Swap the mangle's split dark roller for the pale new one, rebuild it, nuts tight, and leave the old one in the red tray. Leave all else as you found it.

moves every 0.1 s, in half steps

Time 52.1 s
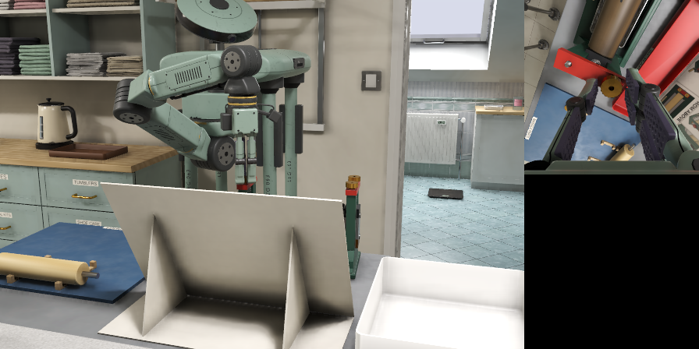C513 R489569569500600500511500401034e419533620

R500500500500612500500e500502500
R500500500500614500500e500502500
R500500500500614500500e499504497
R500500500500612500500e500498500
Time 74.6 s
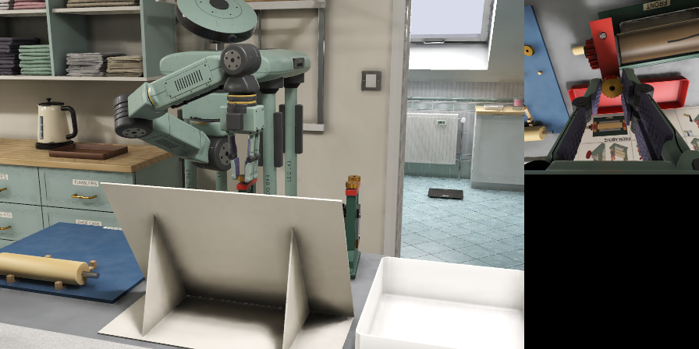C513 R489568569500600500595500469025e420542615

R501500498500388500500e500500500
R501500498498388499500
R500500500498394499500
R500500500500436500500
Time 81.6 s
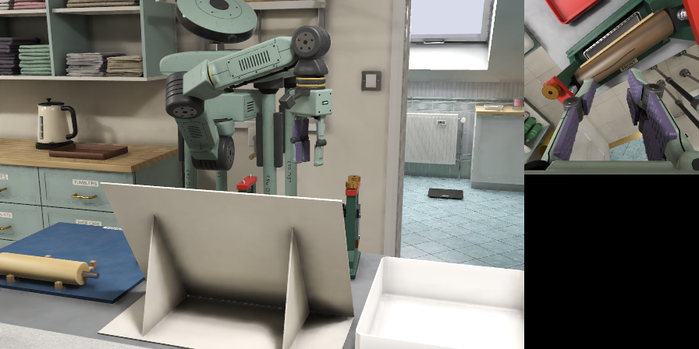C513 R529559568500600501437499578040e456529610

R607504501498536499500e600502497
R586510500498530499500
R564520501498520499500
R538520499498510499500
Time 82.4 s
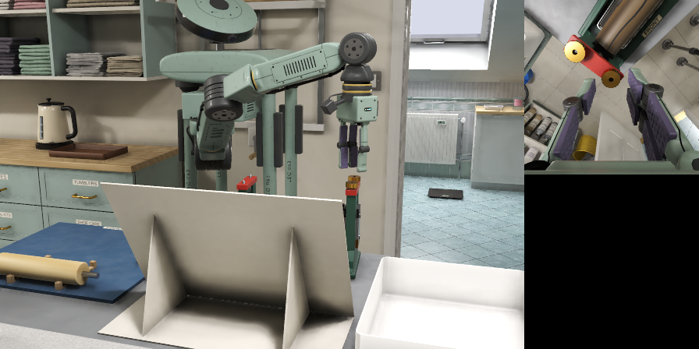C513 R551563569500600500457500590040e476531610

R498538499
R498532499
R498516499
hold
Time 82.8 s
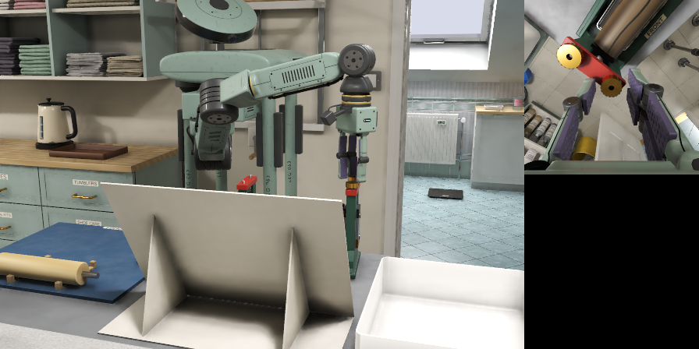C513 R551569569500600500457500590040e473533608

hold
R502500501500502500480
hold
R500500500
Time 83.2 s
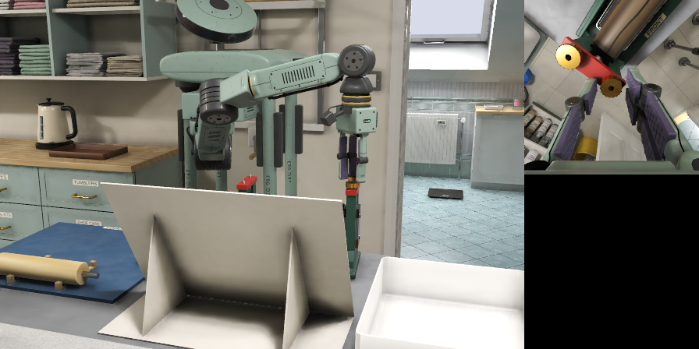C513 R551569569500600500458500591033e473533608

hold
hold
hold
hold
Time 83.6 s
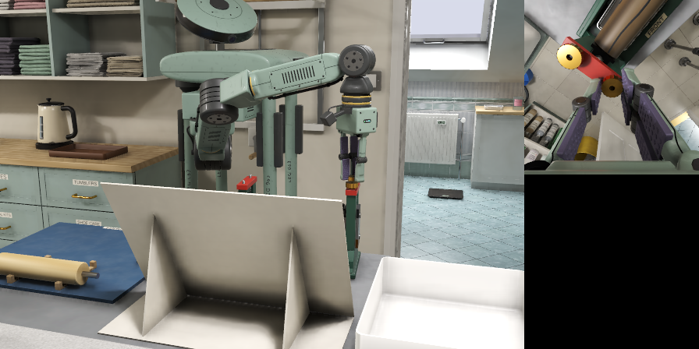C513 R551569568500600500458500591025e473533608

R499500502500498500493
hold
R499500502500500500504
hold
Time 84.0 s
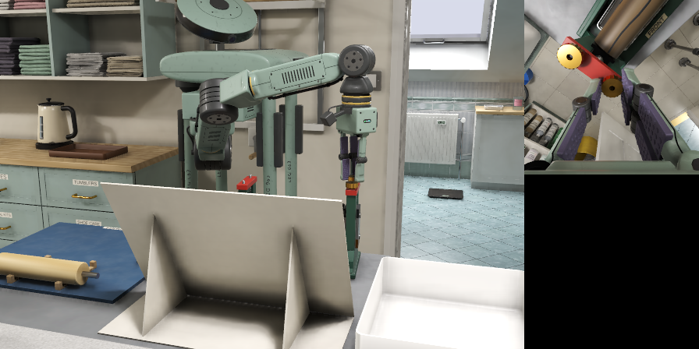C513 R551569568500600500458501591024e473533608

hold
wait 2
R499500502500454500500
R499500502500406500500
R499500502500390500500
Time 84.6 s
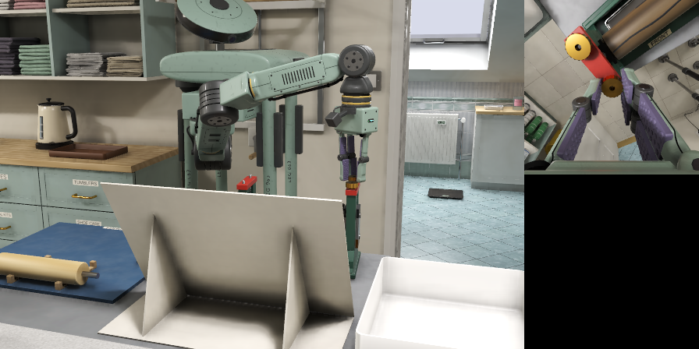C513 R551569568500600500429500571024e473534608

R499500502500390500500
R499500502500388500500
R497500501500388500500
R497500501500388500500
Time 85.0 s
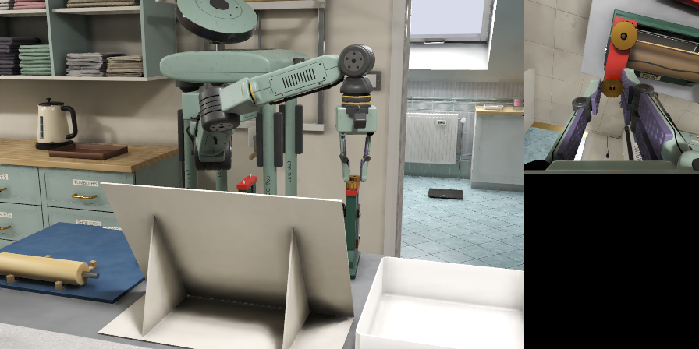C513 R551569569500600500400500505024e474537606

R498500499499388502500
R498500499499390502500
R498500499500392500500
R498500499500388500500
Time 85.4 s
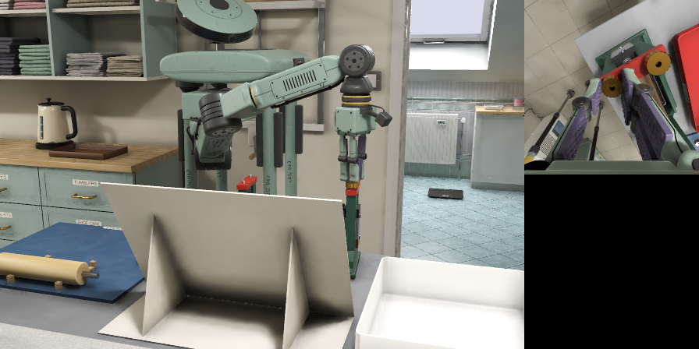C513 R551569569500600500438500422024e475540605

R498500499500388500500
R498500499500388500500
R498500499500390500500
R500500500500390500500
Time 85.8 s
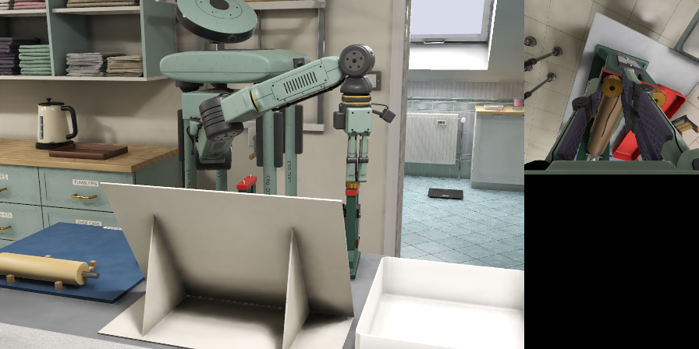C513 R551569569500600500518500402024e475542604

R500500500498390499500
R500500500498390499500
R500500500500390500500
R500500500500388500500e499496502
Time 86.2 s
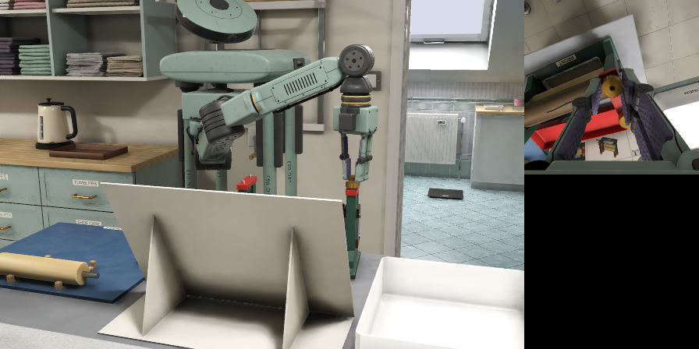C513 R551569569500600500585500448024e476544603

R500500500500390500500
R500500500500388500500
R500500500500388500500
R500500500500390500500
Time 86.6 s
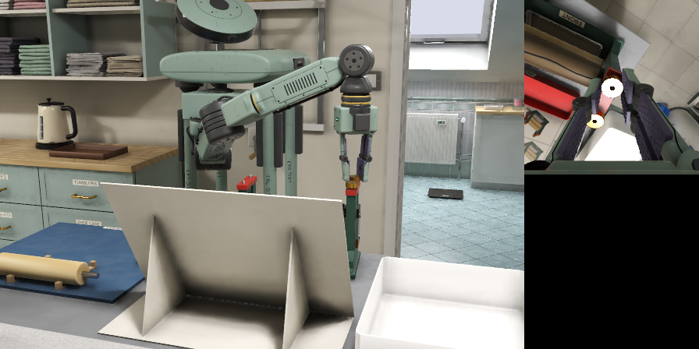C513 R551569568500600500596500529024e476545603

R502500501500396500500
R502500501500438500500
R502500501500478500500
hold
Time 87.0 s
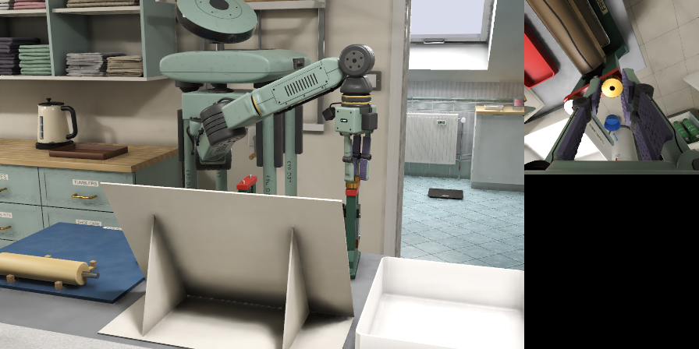C513 R551569568500600500570500572024e476545603

hold
R499500502500500500510
hold
hold
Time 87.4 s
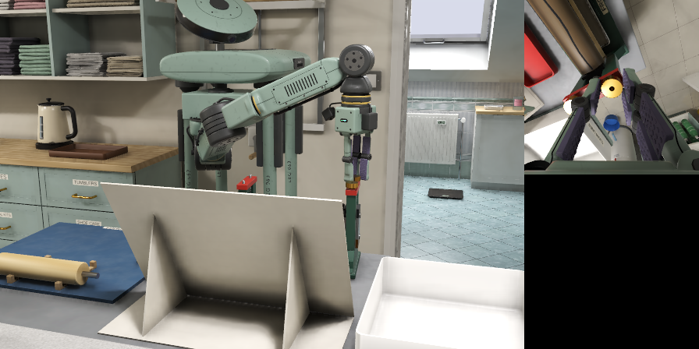C513 R551569569500600500570500572030e476545603

hold
R501500498500510500500
R501500498500550500500
R500500500500590500500
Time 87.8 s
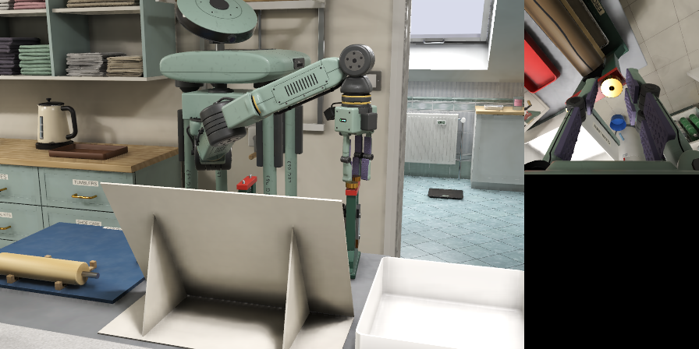C513 R551569569500600500580500560035e476545603

R500500500500610500500
R500498500500614500500
R500498500500614500500
R500500500500614500500
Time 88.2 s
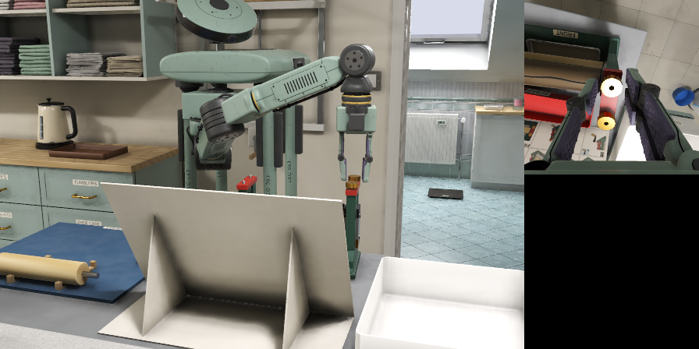C513 R551568569500600500599500489035e476543604

R500500500500614500500
R500500500500612500500
R500500500500612500500
R500500500501614498500
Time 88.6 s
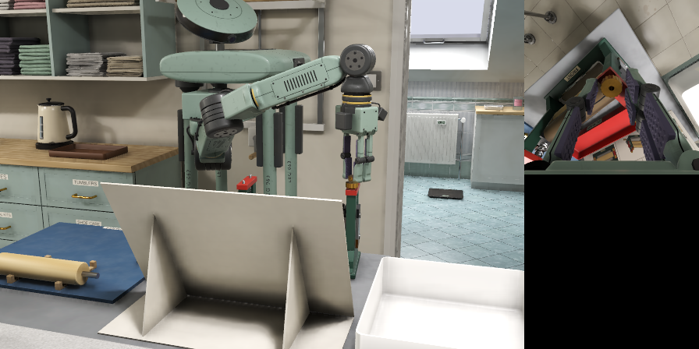C513 R551569569500600500547500412035e475540605

R500500500498616499500
R497500501500614500500
R500498500500616500500
R500500500500616500500
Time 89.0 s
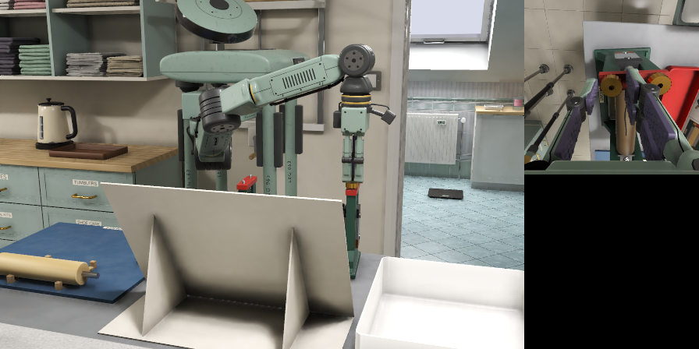C513 R551568569500600500461500408035e474537606

R500500500500612500500
R500500500501614498500
R500500500500614500500
R500500500500614500500
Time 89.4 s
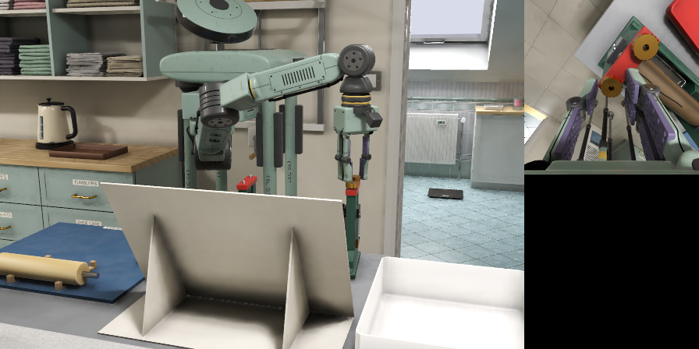C513 R551569569500600500404500471035e474534608

R500500500500612500500
R500498500500614500500e498502499
R500498500500614500500
R500502500500612500500e498502499
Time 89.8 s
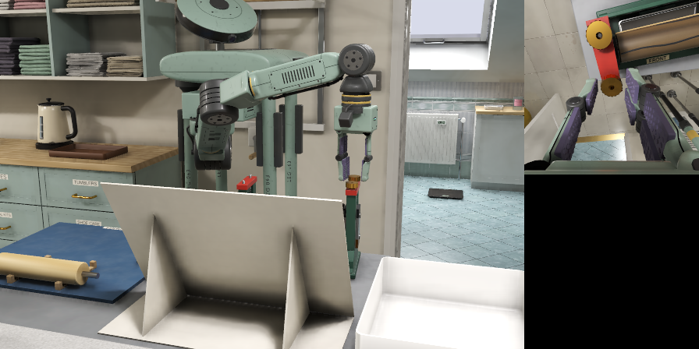C513 R551568569500600500416500554035e474533608

R500500500500614500500e499504497
R500500500500604500488
R500500500500566500500
hold
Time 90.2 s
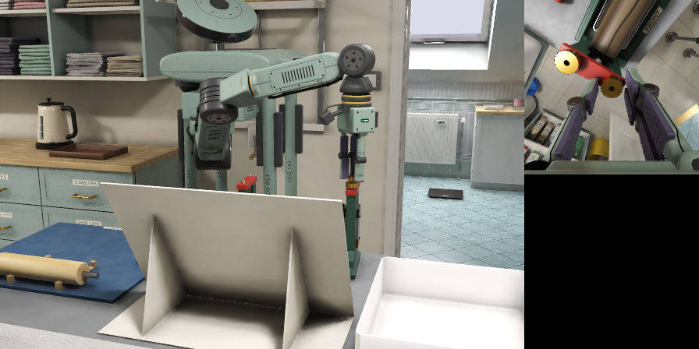C513 R551568568500600500469500595033e473532609

R500500500500502500500
hold
hold
R499500502500492500497
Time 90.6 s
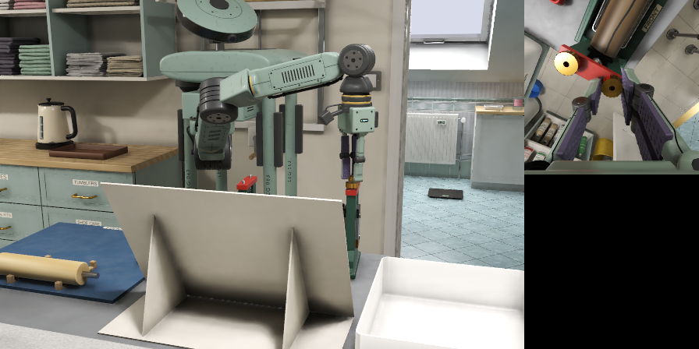C513 R551568568500600500473500596025e473532609

R499500502500452500500
R499500502500408500500
R499500502500388500500
R499500502500386500500
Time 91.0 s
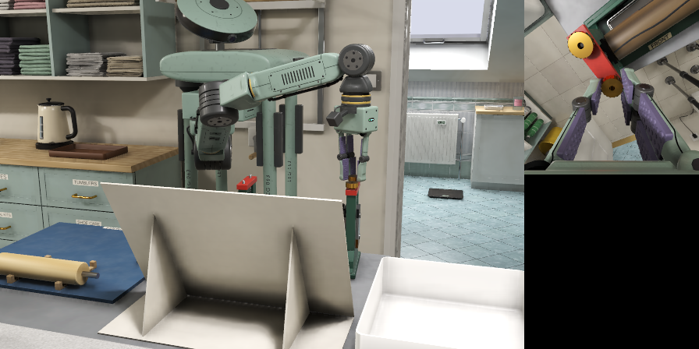C513 R551568568501600500426501567025e473534607

R499500502499384502500
R499500502499386502500
R499500502500384500500
R497500501502382501500
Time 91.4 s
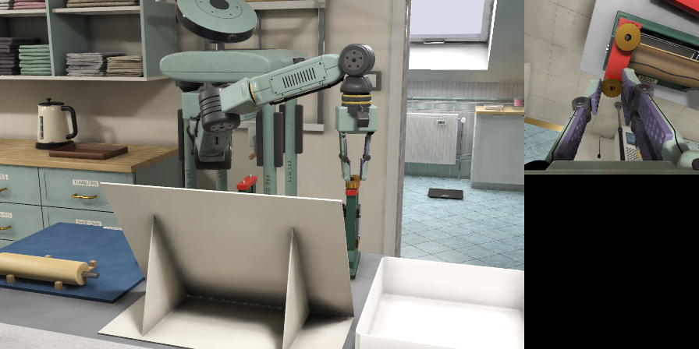C513 R551568569500600499400500497025e474538606

R498500499500382500500
R498500499500384500500
R498500499500386500500
R498500499500386500500
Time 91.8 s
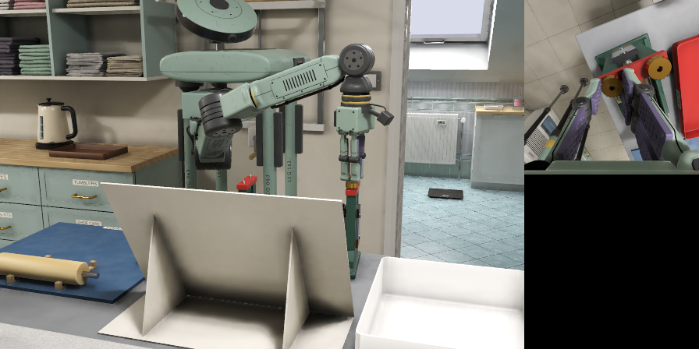C513 R551568569500600500448500415025e475540604

R498500499500384500500
R500500500500386500500
R500500500500388500500
R500500500500384500500
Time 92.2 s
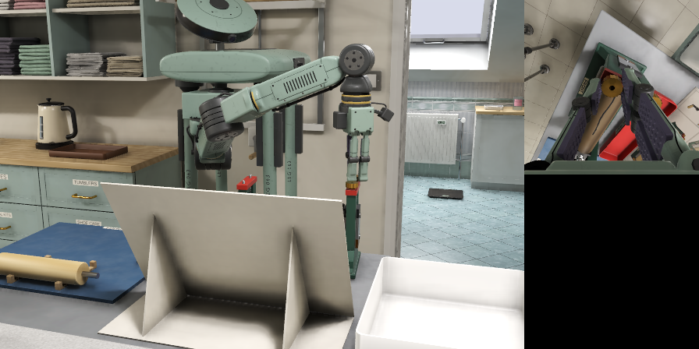C513 R551568569500600500532500405025e475543604

R500500500498384499500
R500500500498388499500
R500500500500386500500e501496503
R500500500499386502500
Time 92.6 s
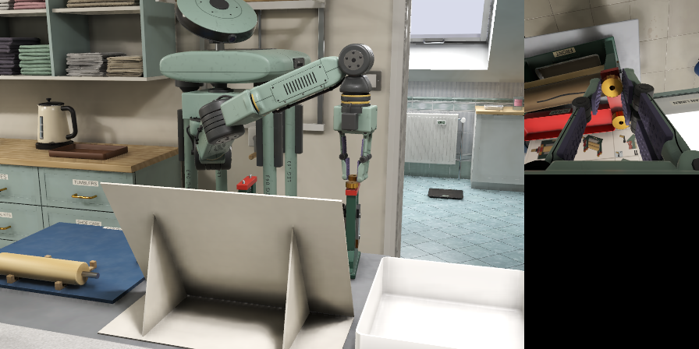C513 R551568569500600500593500464025e475544603

R500500500500388500500
R500500500500384500500
R502500501500386500500
R502500501500392500500
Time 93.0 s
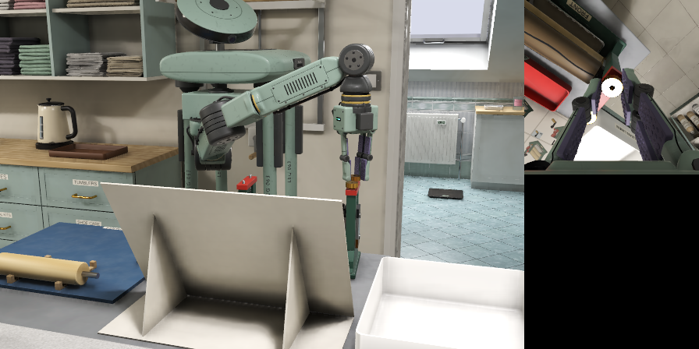C513 R551568568500600500587500548025e476545603

R500500500500436500500
R499500502500480500500
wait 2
R500500500500500500500
hold
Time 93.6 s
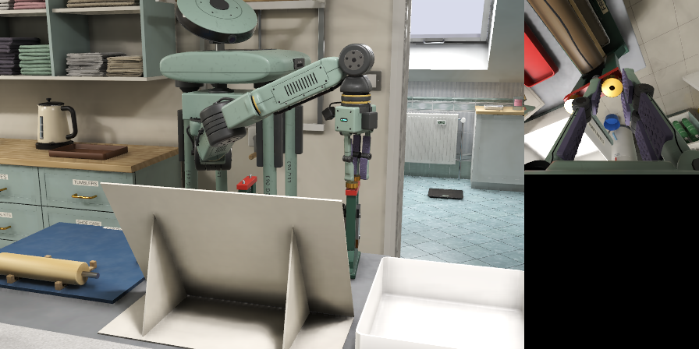C513 R551568568500600500570500572025e476545603

hold
hold
R500500500500500500509
hold
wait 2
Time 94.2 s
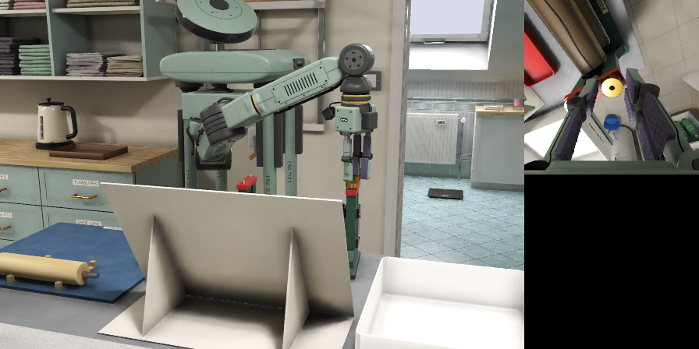C513 R551568568500600500570500572034e476545603

R500500500500518500500
R500500500500564500500
R502500501500600500500
R502500501500610500500
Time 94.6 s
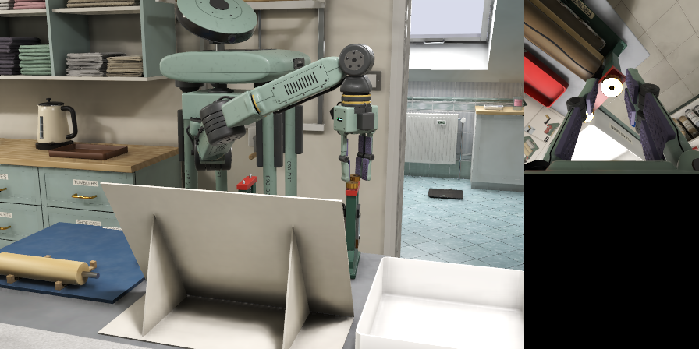C513 R551568568500600500593500536034e476544603

R500500500500614500500
R498500499500612500500
R500500500501612498500
R500500500501616498500
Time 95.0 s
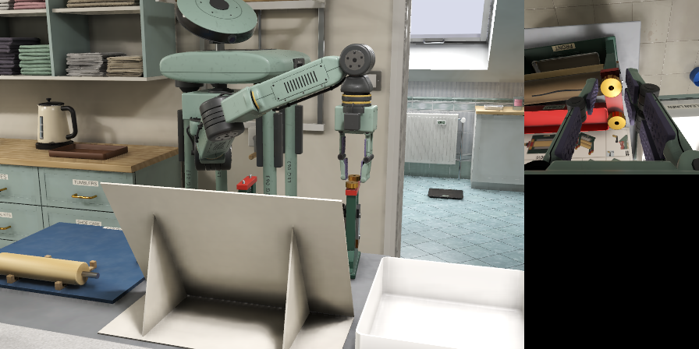C513 R551568568500600500588500453034e475542604

R500500500500616500500
R500498500500614500500
R500500500501612498500
R498500499500616500500
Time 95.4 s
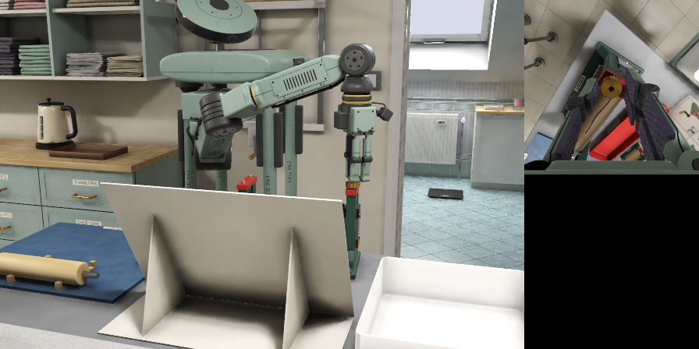C513 R551568568500600500520500402034e475540605

R500500500500616500500
R502500501500614500500
R500500500500614500500
R498500499500614500500
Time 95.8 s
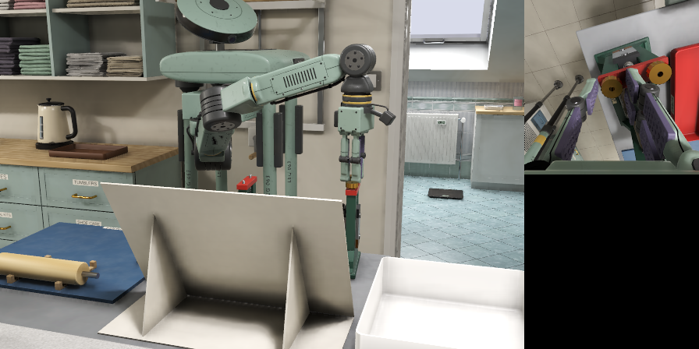C513 R551568568500600500438500422034e475536607

R500500500501614498500
R500500500500614500500
R500500500500614500500
R502500501500612500500
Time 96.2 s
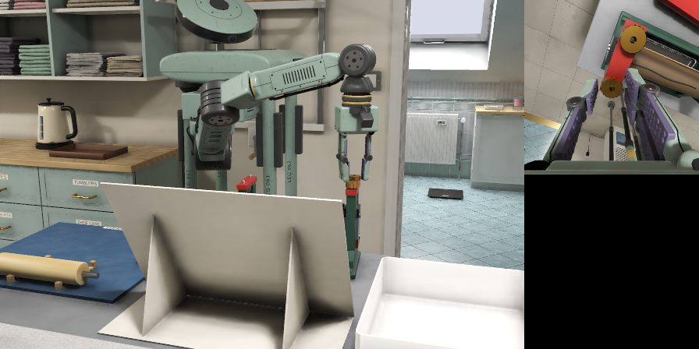C513 R551568569500600500400500498034e474533608

R500500500500614500500e498502499
R500500500500614500500
R498502499500614500500e498500499
R500498500500616500500e499506497
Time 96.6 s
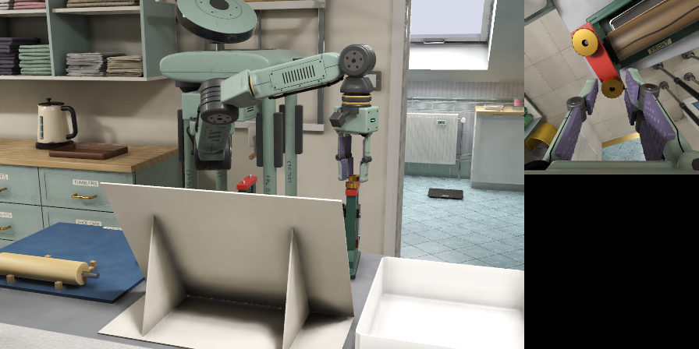C513 R551568568500600500434500575034e474533609

R500500500500596500489
R500500500500552500500
hold
hold
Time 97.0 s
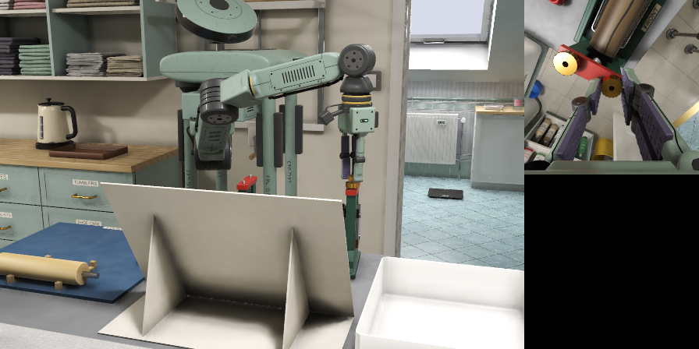C513 R551568569500600500473500596025e474533609

R500500500500480500500
R500500500500436500500
R500500500500400500496
R500500500500388500500
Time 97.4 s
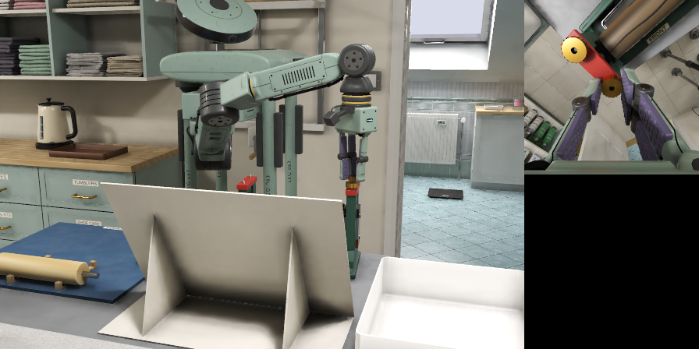C513 R551568569500600500436500577025e474534608

R500500500500386500500
R500500500500388500500
R500500500500384500500
R500500500500388500500
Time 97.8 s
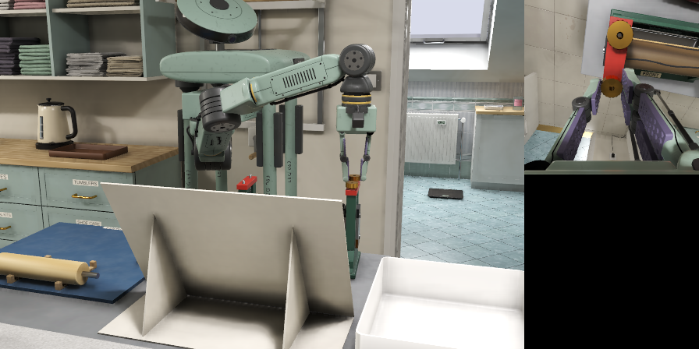C513 R551568569500600500400500500025e474538606

R500500500500386500500
R500500500500386500500
R500500500500386500500
R500500500500386500500
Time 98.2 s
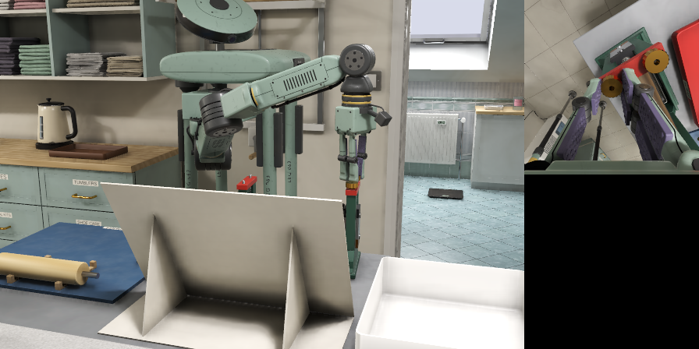C513 R551568569500600500435500424025e475540605

R500500500500384500500
R500500500500386500500
R500500500500386500500
R500500500500386500500
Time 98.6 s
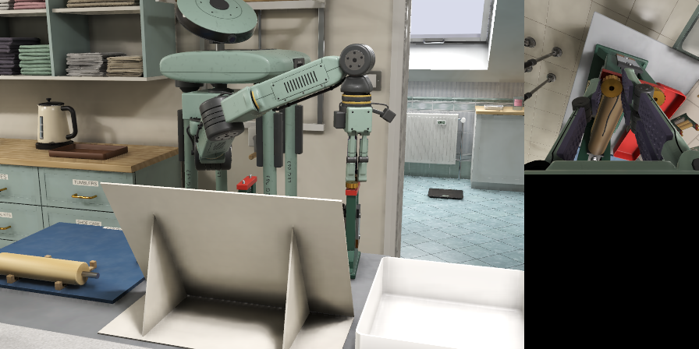C513 R551568569500600500517500401025e475542604

R500500500500384500500
R500500500500384500500
R500500500500388500500e500498500
R500500500500388500500
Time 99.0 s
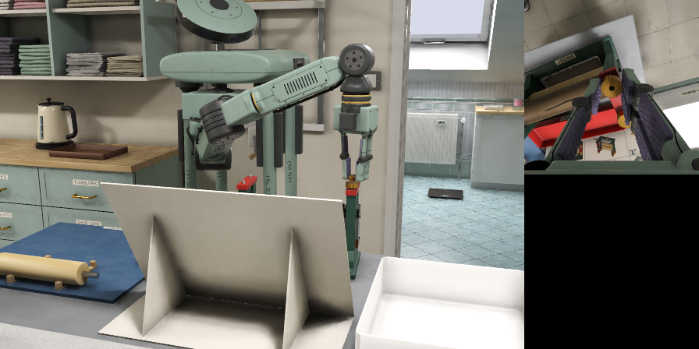C513 R551568569500600499587500450025e475544603

R500500500500386500500
R500500500502384501500
R500500500500386500500
R500500500500388500500
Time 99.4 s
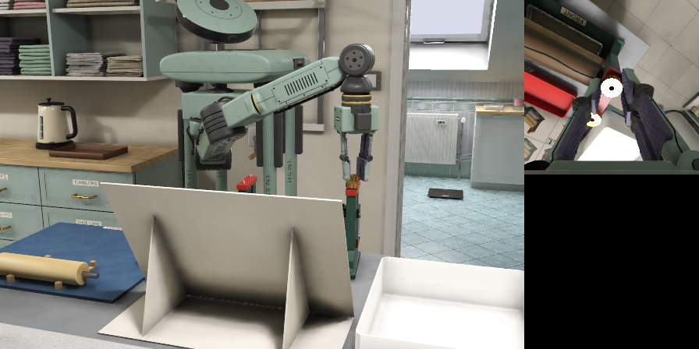C513 R551568569500600500594500535025e476545603

R500500500500406500500
R500500500500448500500
hold
hold
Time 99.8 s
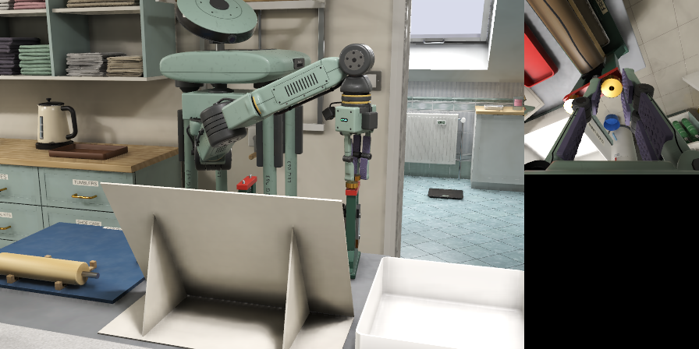C513 R551568569500600500570500572025e476546603

R500500500500500500510
R500500500500500500509
hold
hold
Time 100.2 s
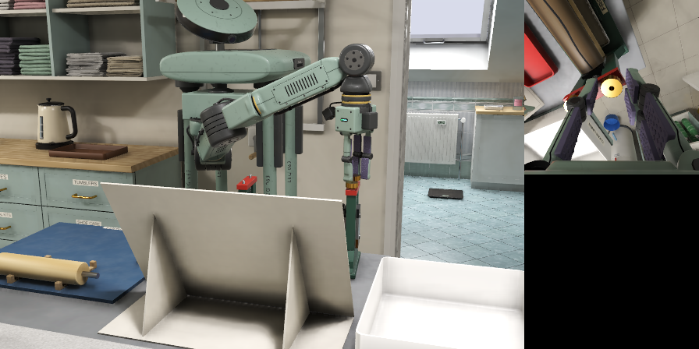C513 R551568569500600500570500572034e476546603

R500500500500504500500
R500500500500540500500
R500500500500584500500
R500500500500608500500
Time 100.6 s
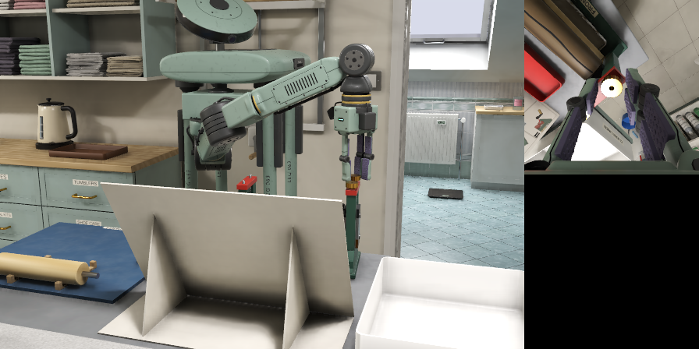C513 R551568569500600500589500545034e476545603

R500500500500612500500
R500498500500616500500
R500498500500616500500
R500500500501612498500
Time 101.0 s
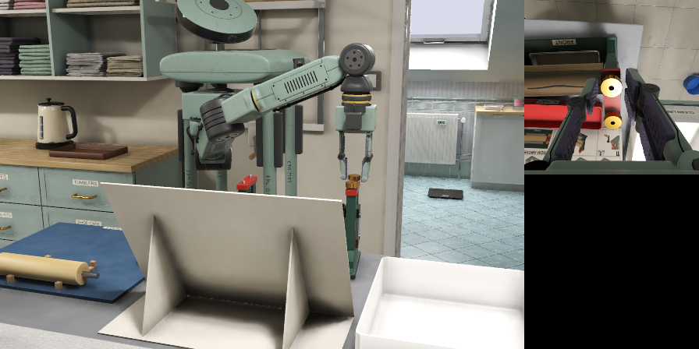C513 R551568569500600500593500462034e476543604

R500500500501616498500
R500500500500616500500
R500500500500614500500
R500500500500614500500
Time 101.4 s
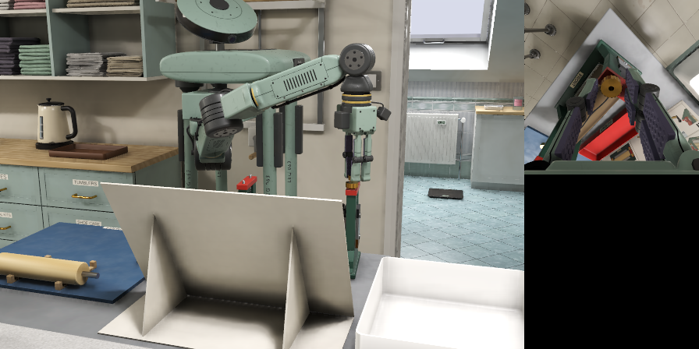C513 R551568569500600500530500405034e475540605

R500500500500614500500
R500500500500616500500
R500500500501616498500
R500500500501614498500
